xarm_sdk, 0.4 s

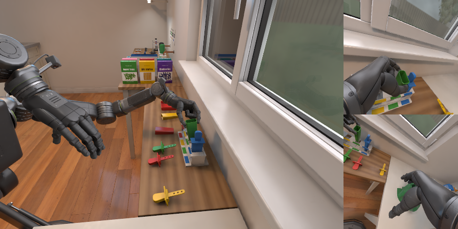R 434 47 262, 0 0 -100, 100 0 0, 96, tips 15 -12 123, 21 106 124, 4 106 125, -13 107 122, -28 104 102. L 676 391 154, 36 -78 -52, -93 -31 -17, 26, tips 15 -18 124, 15 -73 125, 7 -45 63, -10 -43 56, -22 -42 51. Camera 723 -244 539, -17 86 -49, 98 21 2
right.set_servo_cartesian([434.0, 46.7, 262.2, -179.9, 0.1, 89.9])
right.set_gripper_position(850)
right.move_thumb(14.9, -12.0, 123.1)
right.move_index(21.1, 105.6, 124.2)
right.move_middle(3.9, 106.3, 125.3)
right.move_ring(-12.5, 106.7, 121.6)
right.move_little(-28.1, 104.3, 102.2)
left.set_servo_cartesian([675.5, 391.0, 153.7, -161.6, -56.8, -87.1])
left.set_gripper_position(229)
left.move_thumb(14.9, -18.4, 124.3)
left.move_index(14.8, -73.5, 125.1)
left.move_middle(6.6, -45.1, 62.7)
left.move_ring(-10.0, -43.1, 55.9)
left.move_little(-22.0, -42.2, 50.6)

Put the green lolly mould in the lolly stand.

right.set_servo_cartesian([434.2, 46.7, 262.0, -179.9, 0.1, 89.9])
left.set_servo_cartesian([686.7, 393.1, 126.5, -170.0, -57.2, -80.0])
left.set_gripper_position(97)
left.move_thumb(15.1, -29.5, 122.1)
left.move_index(16.0, -63.0, 123.3)
left.move_middle(6.6, -45.1, 62.6)
left.move_ring(-10.3, -42.5, 56.2)
left.move_little(-21.5, -41.7, 50.9)
